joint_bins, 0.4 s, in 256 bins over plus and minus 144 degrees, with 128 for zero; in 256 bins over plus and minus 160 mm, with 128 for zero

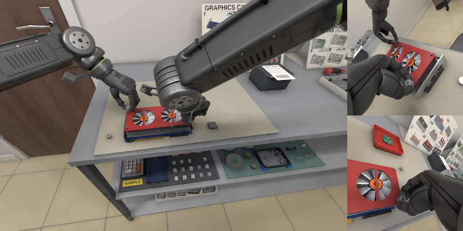R joints 145 15 -131 124 98 -72 131, 432 -97 67, 0 1 -100, 76 -65 -1, 9, tips 13 28 104, 20 49 106, 6 50 105, -9 36 47, -18 35 43. L joints 104 35 -99 83 134 -74 -66, 511 84 67, 0 0 -100, 31 95 0, 9, tips 14 -29 105, 20 -51 106, 5 -49 105, -8 -36 47, -18 -35 42. Torso joints 533. Base. Camera 135 -10 386, 70 -10 -71, -14 -99 0

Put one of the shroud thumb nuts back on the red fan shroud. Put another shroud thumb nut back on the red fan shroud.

129 133 127 133 120 134 118 52 127 122 128 129 133 129 128 133 129 128 128 128 128 128 128 131 132 125 136 124 139 143 53 128 133 129 128 123 129 128 123 128 128 128 128 128 128 128 128 128 128 128
